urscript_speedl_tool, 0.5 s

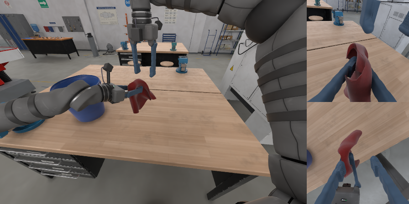R -37 165 426, 0 100 0, 88 0 -47, 60. L -71 261 441, 63 32 71, 75 -1 -66, 2. Camera 580, 0 61 79, 100 0 0

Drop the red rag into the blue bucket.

speedl(in_tool([0.051, 0.155, -0.022, 0.00, 0.00, 0.00]), a=5) # right
rq_move(132) # right
speedl(in_tool([0.097, -0.181, -0.094, 0.39, -0.24, -0.14]), a=5) # left
rq_move(255) # left
